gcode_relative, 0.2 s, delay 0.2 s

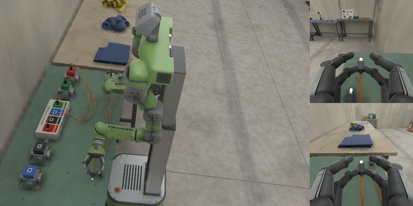R 272 -426 109, 1 -95 -31, -100 -1 0, 36, tips 18 -26 147, 18 26 147, -18 14 145, -18 -14 145. L 262 422 103, 0 95 -31, 100 0 0, 36, tips 18 26 147, 18 -26 147, -18 -15 144, -18 14 144. Base. Camera 73 1337 1502, -6 -73 -68, -99 -3 12

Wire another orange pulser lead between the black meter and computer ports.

T1 G91 G1 X8.8 Y26.0 Z37.6 A3.1 B-0.6 C3.8 S35.8
T2 G91 G1 X19.1 Y-9.0 Z22.1 A-3.4 B-0.4 C-5.6 S36.3
